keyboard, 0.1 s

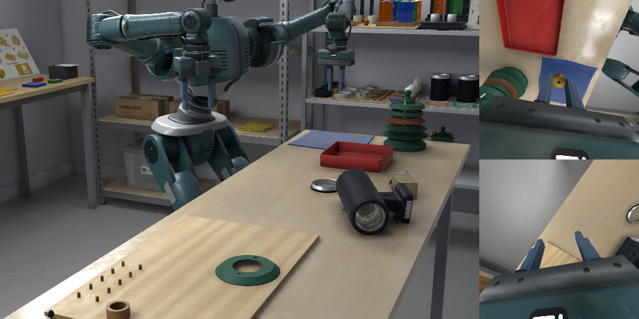R -108 307 1650, 0 100 0, 90 0 43, 60. L 312 341 2121, 1 100 0, -88 1 48, 24. Base. Camera 1311, 0 27 96, 100 1 0

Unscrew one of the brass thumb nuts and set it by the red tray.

L> a15 f17 s1 e5 x10
